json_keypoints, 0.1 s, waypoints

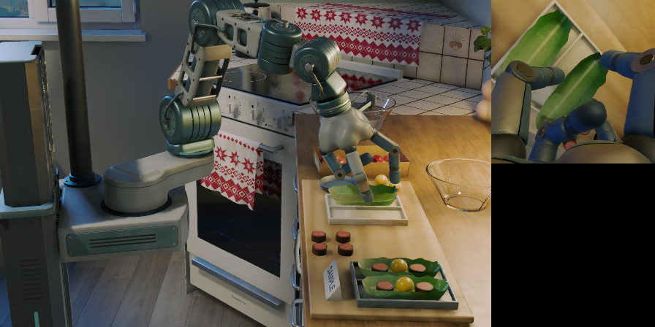R 481 -284 81, 36 -9 -93, -25 -97 0, 46, tips 0 -28 158, 58 0 157, 0 37 159, 23 0 98. Base. Camera 14 -1456 566, 19 92 -33, 98 -20 0
{"arm": {"points": [438.4, -272.5, 192.2, 489.5, -251.6, 80.7, 473.2, -315.7, 80.8], "thumb": [0.0, -28.1, 158.1], "index": [57.6, 0.0, 157.3], "middle": [0.0, 37.0, 159.0], "ring": [23.4, 0.0, 98.1]}, "base": [0.0, 0.0, 0.000]}

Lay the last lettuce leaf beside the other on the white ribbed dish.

{"arm": {"points": [439.7, -271.6, 193.1, 489.8, -252.2, 81.4, 474.7, -312.5, 81.4], "thumb": [0.0, -26.9, 157.7], "index": [57.6, 0.0, 156.8], "middle": [0.0, 34.8, 158.1]}, "base": [-0.1, 0.0, 0.000]}
